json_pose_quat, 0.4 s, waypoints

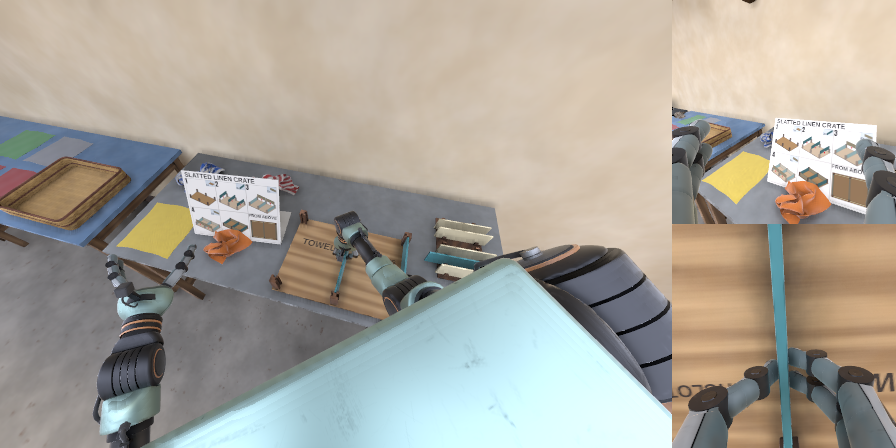R 479 -241 73, 0 0 -100, 64 77 0, 1, tips 0 -10 145, 12 9 146, -12 9 146. L 508 251 434, 99 -11 -5, -11 -98 -17, 126, tips 0 75 145, 12 -74 147, -12 -74 147. Base. Head -25 55. Camera 115 -30 903, 52 -24 -82, -42 -91 0
{"right": {"position": [0.479, -0.241, 0.073], "rotation": [0.001, -0.343, -0.940, 0.001], "gripper": 0.001, "thumb": [0.000, -0.010, 0.145], "index": [0.012, 0.009, 0.146], "middle": [-0.012, 0.009, 0.146]}, "left": {"position": [0.508, 0.251, 0.434], "rotation": [0.021, -0.716, 0.099, -0.691], "gripper": 0.126, "thumb": [0.000, 0.075, 0.145], "index": [0.012, -0.074, 0.147], "middle": [-0.012, -0.074, 0.147]}, "base": [0.000, 0.000, 0.000], "head": [-0.437, 0.958]}

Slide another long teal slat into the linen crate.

{"right": {"position": [0.478, -0.242, 0.077], "rotation": [0.002, -0.342, -0.940, 0.002], "gripper": 0.000, "thumb": [0.000, 0.016, 0.130], "index": [0.012, -0.015, 0.133], "middle": [-0.012, -0.013, 0.135]}, "left": {"position": [0.509, 0.250, 0.434], "rotation": [0.021, -0.716, 0.100, -0.690]}, "head": [-0.434, 0.958]}
